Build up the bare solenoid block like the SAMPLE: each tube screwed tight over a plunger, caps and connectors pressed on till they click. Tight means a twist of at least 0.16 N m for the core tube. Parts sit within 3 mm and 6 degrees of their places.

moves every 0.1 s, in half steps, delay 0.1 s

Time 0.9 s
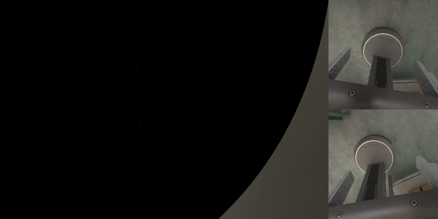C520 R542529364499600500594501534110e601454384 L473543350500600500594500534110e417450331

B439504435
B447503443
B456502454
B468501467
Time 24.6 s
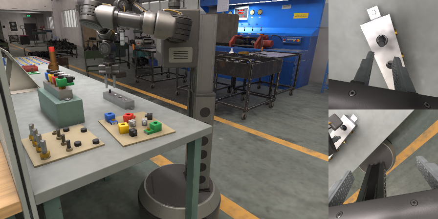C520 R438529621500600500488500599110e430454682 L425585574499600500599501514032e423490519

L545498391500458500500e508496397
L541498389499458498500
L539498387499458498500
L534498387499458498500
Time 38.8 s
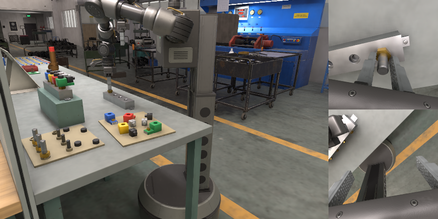C520 R438529620500600500488500599110e430454682 L421588582500600500469500595026e427479534

L500500500501378502500
L500500500501378502500
L500500500500378500500
L500500500500376500500e493524488
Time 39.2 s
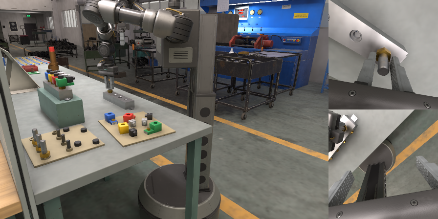C520 R438529620500600500488500599110e430454682 L421588581500600500409500541026e425485530

L500500500500376500500
L502500499500378500500
L502500499500378500500
L501500502500378500500
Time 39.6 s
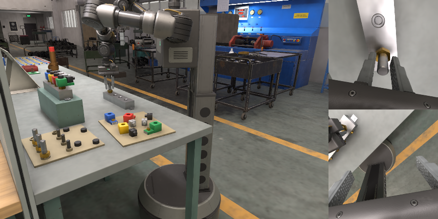C520 R438529620500600500488500599110e430454682 L421588581500600500413500450026e423491527

L501500502500376500500e496520491
L502500499500376500500e500502500
L502500499500378500500
L500500500500376500500e501496502
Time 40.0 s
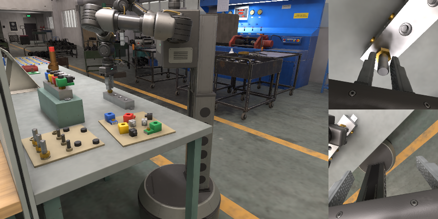C520 R438529620500600500488500599110e430454682 L421588581500600500479500402026e423494526

L500502500500376500500e501498502
L500500500500376500500
L502498499500378500500e500498500
L500500500500376500500
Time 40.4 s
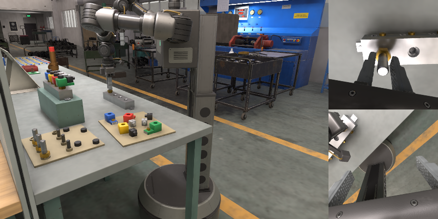C520 R438529620500600500488500599110e431454682 L422588581500600500558500419026e423494525

L500500500500378500500e501492504
L502502499500378500500e501496502
L500498500500378500500
L500498500500392500474e501496502
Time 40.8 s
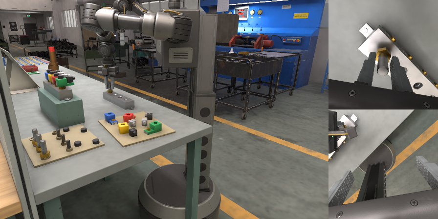C520 R438529620500600500488500599110e431454682 L421588581500600500599500489026e423494526

L500500500500470500500e503480507
L500500500500556500500
L503500501500610500500
L502500499500624500500e507470512
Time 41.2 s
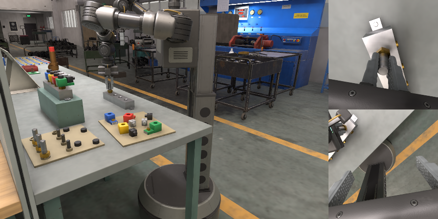C520 R438529620500600500488500599110e430454682 L421588581500600500600500505016e423491527

L502500499500624500500
L502500499500624500500
L502500499498622501500
L502500499498624501500e510470520
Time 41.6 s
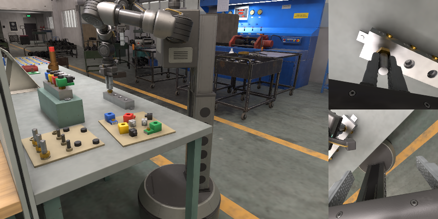C520 R438529621500600500488500599110e430454682 L421588581500600500563500422016e425485529

L502500499500624500500
L502500499498624501500e507480512
L502500499498624501500
L502500499500622500500e503494507
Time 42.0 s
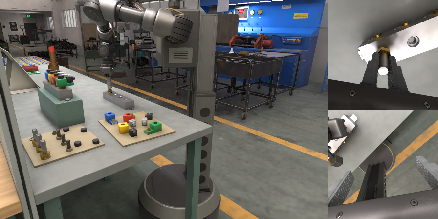C520 R438529621500600500488500599110e430454682 L421588581500600500484500401016e426481532

L502500499500622500500e500500500
L502500499500622500500e500500500
L502500499500624500500e499502496
L502500499500624500500e500500500
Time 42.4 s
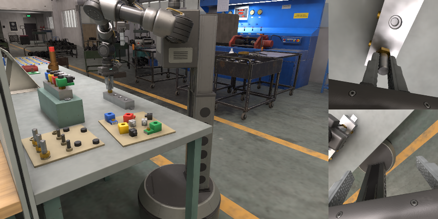C520 R438529621500600500488500599110e430454682 L421588582500600500422500437016e426480532

L502500499500622500500e499502496
L502500499500622500500e500500500
L501500497500622500500e499502496
L501500497501624502500
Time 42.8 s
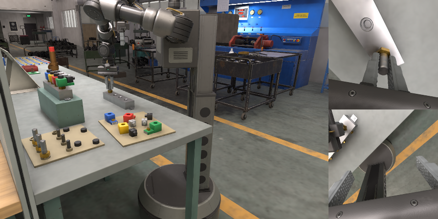C520 R438529620500600500488500599110e430454682 L421588582500600500403500525016e426480532

L501500497500624500500e499502498
L502500499500624500500
L501500497500624500500
L502500499500616500500
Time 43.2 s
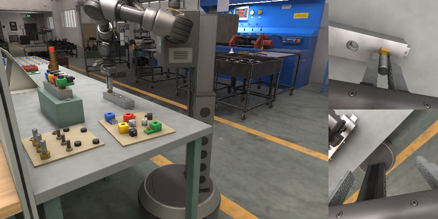C520 R438529620500600500488500599110e430454682 L421588581500600500454500589016e427479533

L502500499500578500500
hold
L502500499500506500500
hold
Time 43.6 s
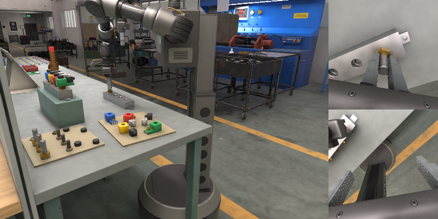C520 R438529621500600500488500599110e431454682 L421588581500600500497500600016e428477535

hold
L502500499500452500510
L502500499500406500500
L502500499500378500500
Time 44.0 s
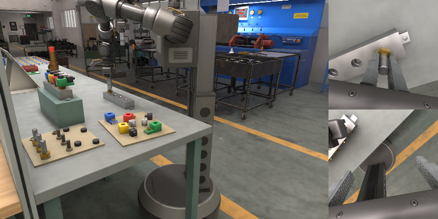C520 R438529621500600500488500599110e430454682 L421588581500600500480500598016e427479534

L499500498501374502500
L499500498500376500500
L500500500500376500500
L498500501500378500500
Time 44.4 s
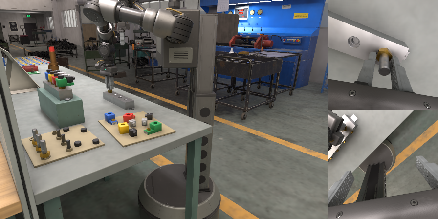C520 R438529620500600500488500599110e431454682 L422588581500600500419500559026e425483530

L500500500500378500500
L500500500500376500500
L500500500500376500500
L500500500500376500500e495524493
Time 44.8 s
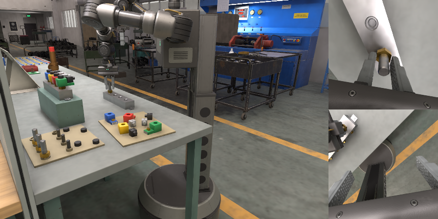C520 R438529620500600500488500599110e431454682 L422588581500600500402500480026e424489527

L500500500500376500500
L501500502501378502500
L502500499500378500500e500506500
L502500499500378500500
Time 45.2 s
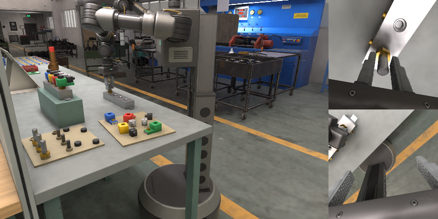C520 R438529620500600500488500599110e430454682 L421588581500600500450500413026e423495526

L500498500500378500500e502492506
L500500500500376500500e501496502
L500500500500378500500e501496502
L500500500500378500500e500496500
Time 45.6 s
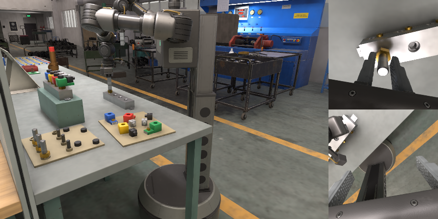C520 R438529620500600500488500599110e430454682 L421588581500600500540500408026e423494526

L500500500500376500500
L500498500500376500500e499500498
L502500499500376500500e500500500
L500500500500376500500e500498500
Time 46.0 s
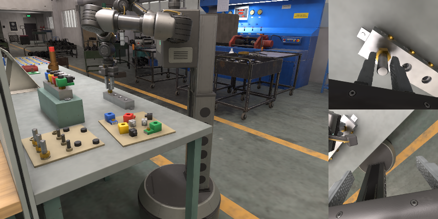C520 R438529620500600500488500599110e430454682 L421588581500600500591500458026e423495526

L500500500500390500474e501492502
L500500500500470500500
L500500500500556500500e504474511
L502500499500610500500
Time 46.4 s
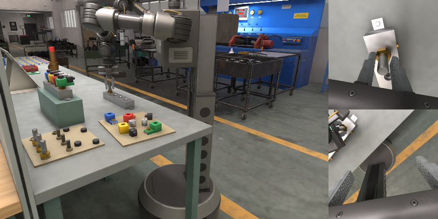C520 R438529620500600500488500599110e430454682 L421588581499600500598501520023e423493526

L502500499500622500500
L502500499500624500500e508472514
L502500499500624500500
L502500499500624500500
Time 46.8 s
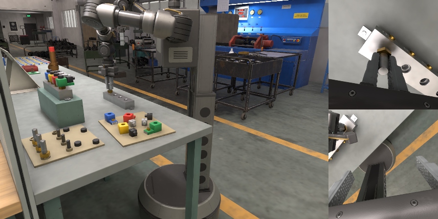C520 R437529620500600500488500599110e430454682 L421588581500600500584501446016e424488528

L502500499500624500500
L502500499498624501500e510470520
L502500499498624501500
L502500499498622501500e504490509
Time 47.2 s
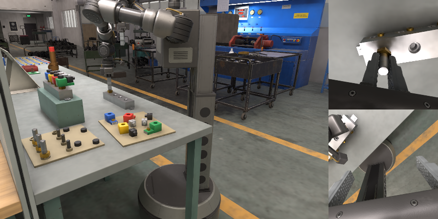C520 R437529620500600500488500599110e430454682 L421588581500600500515500401016e425483531

L504500499498624501500
L504500499500624500500e499502498
L504500499500624500500e501500502
L504500499500624500500e499506496
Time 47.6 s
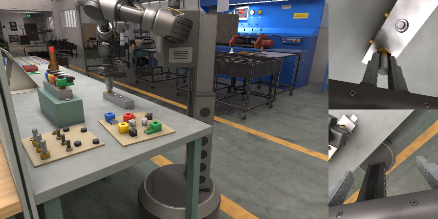C520 R437529620500600500488500599110e430454682 L421588582500600500437500422016e426480532

L502500499500624500500e500500500
L502500499500622500500e499502496
L501500497500624500500
L501500497500624500500e499502498
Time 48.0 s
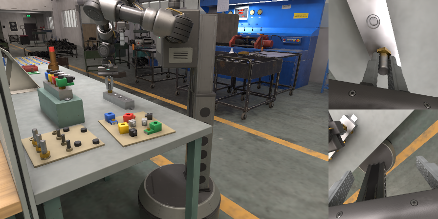C520 R438529620500600500488500599110e431454682 L421588582500600500400500494016e426481532

L501500497500624500500
L501500497500624500500e497506493
L501500497501624502500
L501500497500622500500
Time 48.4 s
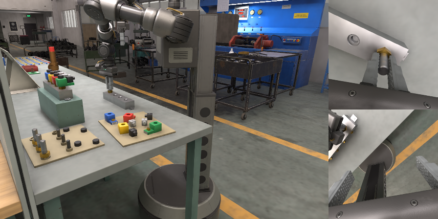C520 R438529621500600500488500599110e431454682 L421588582500600500429500571016e426480533

L501500497500614500500
L502500499501576502500
L502500499500534500500
hold
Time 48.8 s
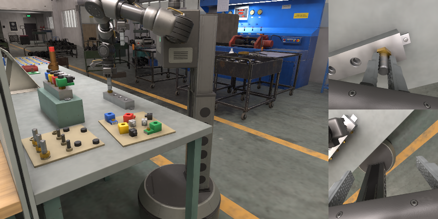C520 R438529621500600500488500599110e431454682 L421588581500600500494500600016e428478535

hold
hold
L502500499500454500510
L502500499500408500500
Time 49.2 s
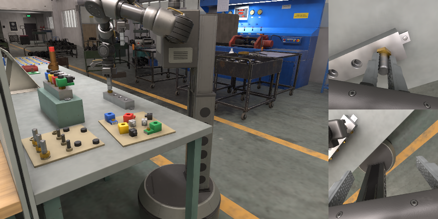C520 R438529620500600500488500599110e431454682 L421588581500600500496500600016e428477535

L502500499500378500500
L497498499501376502500
L499500498500376500500
L500500500500378500500
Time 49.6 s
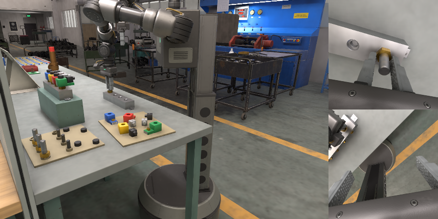C520 R438529620500600500488500599110e431454682 L422588581500600500426500567026e426482531

L500500500500376500500
L500500500500376500500
L500500500500376500500
L500500500500378500500
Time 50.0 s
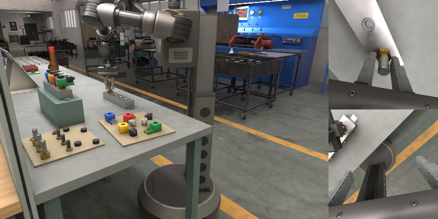C520 R438529620500600500488500599110e431454682 L422588581500600500401500490026e424488528

L500500500500376500500
L500500500500378500500e496522491
L500500500500378500500e499512496
L500500500500378500500e500498500
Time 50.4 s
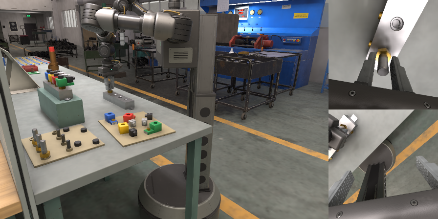C520 R438529620500600500488500599110e431454682 L421588581500600500441500419026e423494526

L500500500500376500500
L502500499500376500500e501494502
L500500500500376500500
L500500500500376500500e500500500
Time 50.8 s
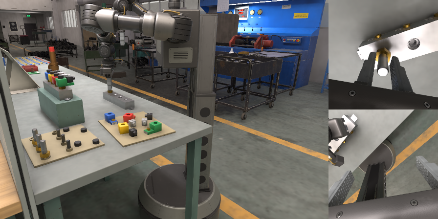C520 R438529620500600500488500599110e431454682 L421588581500600500530500405026e423494526

L501500502500376500500e500498500
L500500500500376500500
L502498499500378500500e501492502
L502500499500378500500
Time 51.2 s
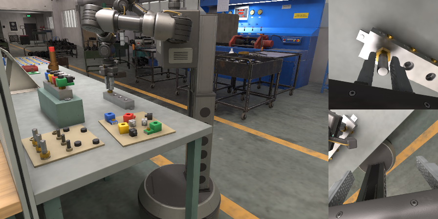C520 R438529620500600500488500599110e431455682 L422588581499600500591501459026e423495526

L500500500500378500500e500492500
L500500500502390499474e501496502
L500500500500468500500
L500500500499556498500
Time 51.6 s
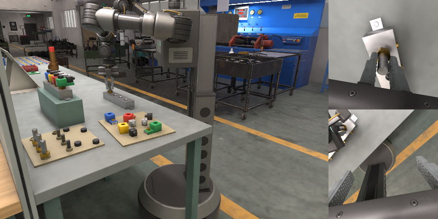C520 R437529620500600500488500599110e430454682 L421588581499600500598501520016e423493526

L502500499500612500500e506472509
L502500499500624500500
L502500499498624501500
L502500499498624501500
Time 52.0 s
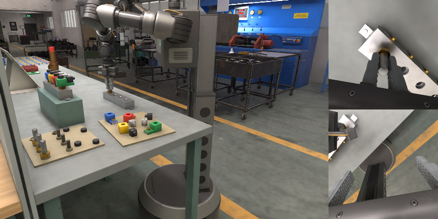C520 R438529620500600500488500599110e431455682 L421588581500600500589500455016e424489527

L502500499498624501500e507472519
L502500499498622501500
L502500499498624501500e511466522
L502500499498624501500
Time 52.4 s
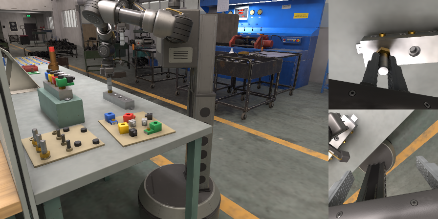C520 R438529620500600500488500599110e430454682 L421588581500600500526500404016e425485530

L502500499498624501500e504490509
L502500499501624502500
L502500499501622502500e499502498
L502500499501624502500
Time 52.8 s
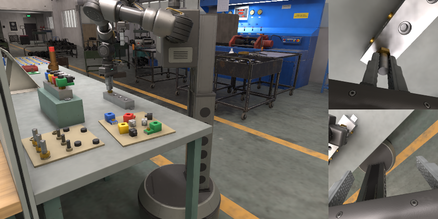C520 R437529620500600500488500599110e430454682 L421589581500600500446500416016e426481532

L502500499500624500500e499504498
L502500499500624500500
L502500499500624500500e498504494
L502500499500622500500
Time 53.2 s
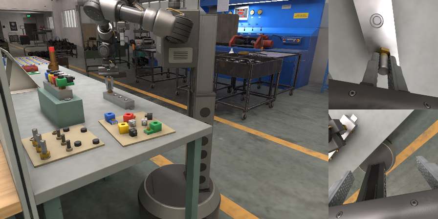C520 R438529620500600500488500599110e431454682 L421589582500600500400500494016e426481533

L501500497500624500500e496506491
L501500497500624500500
L501500497500624500500e496506491
L502500499500622500500
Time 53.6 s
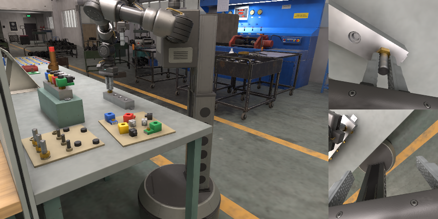C520 R438529621500600500488500599110e430454682 L421589581500600500429500571016e426481533

L502500499500622500500
L502500499500616500500
L502500499500576500500
L502500499500534500500
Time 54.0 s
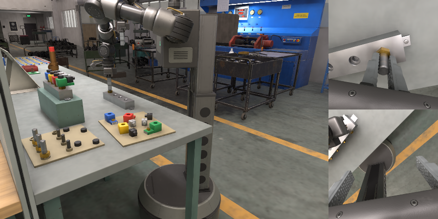C520 R438529620500600500488500599110e430454682 L421589581500600500490500600016e427479534

hold
hold
hold
L502500499500454500510
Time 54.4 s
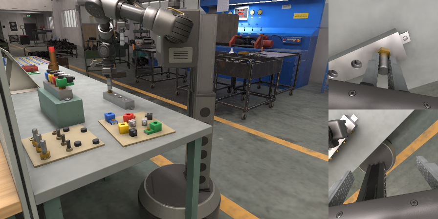C520 R437529620500600500488500599110e430454682 L421589581500600500497500600016e428478535

L502500499500408500500
L502500499500380500500
L499500498500376500500
L500500500500378500500
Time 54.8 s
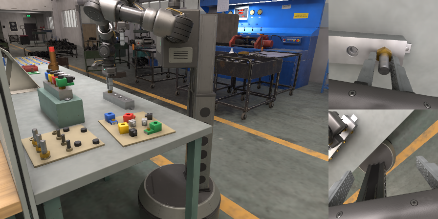C520 R438529620500600500488500599110e430454682 L422589581500600500442500582026e426481532

L498500501501376502500
L498500501501376502500
L499500498500378500500
L500500500500380500500
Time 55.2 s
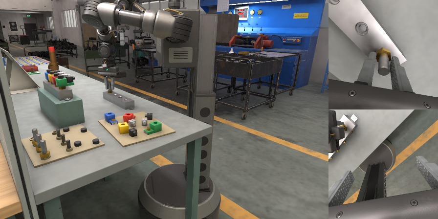C520 R438529620500600500488500599110e430454682 L421589581500600500401500512026e424487529

L500500500500378500500
L502500499500378500500
L500500500500376500500e496522489
L502500499500378500500e498514494
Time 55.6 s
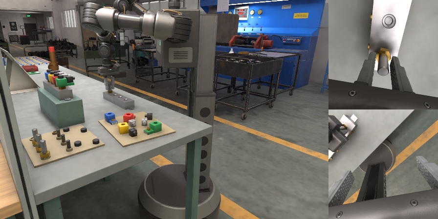C520 R438529620500600500488500599110e430454682 L421589581500600500424500435026e423493526

L500500500500378500500e500500500
L500500500500378500500
L500500500500378500500e501494502
L500500500500378500500
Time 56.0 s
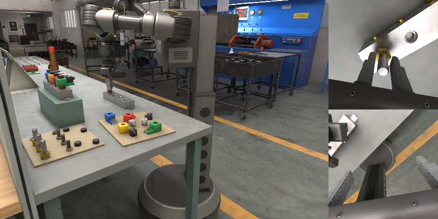C520 R438529620500600500488500599110e430454682 L421589581500600500496500400026e423495526

L500498500500378500500e501498502
L502500499500378500500e501498502
L500500500500378500500
L500500500500378500500e501492502
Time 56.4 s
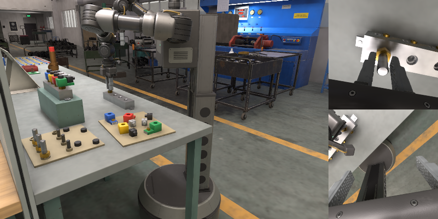C520 R438529620500600500488500599110e431454682 L421589581500600500571500429026e423495526

L500500500500378500500
L500498500500378500500e499500498
L502500499500378500500e500500500
L500500500500378500500e499498498
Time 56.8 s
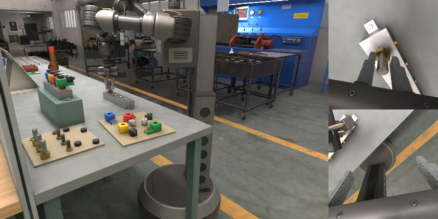C520 R438529620500600500488500599110e430454682 L421589581500600500600500504026e423495526

L500500500500378500500e501494502
L500500500502378499500e501502502
L500500500500386500500
L502500499500424500500
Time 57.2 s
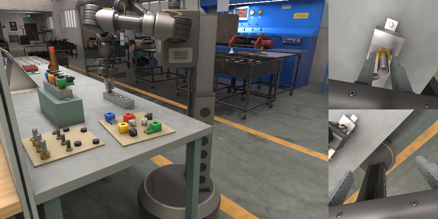C520 R438529620500600500488500599110e430454682 L421589581500600500557500582026e423495526

L502500499500466500500
hold
L500500500500500500486
hold
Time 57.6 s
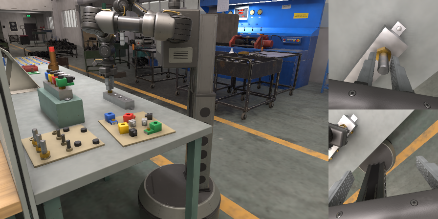C520 R438529620500600500488500599110e430454682 L422589581500600500544500590025e422497525

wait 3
L500500500500500500495
hold
hold
L500500500500544500500
L500500500500590500500e503476507
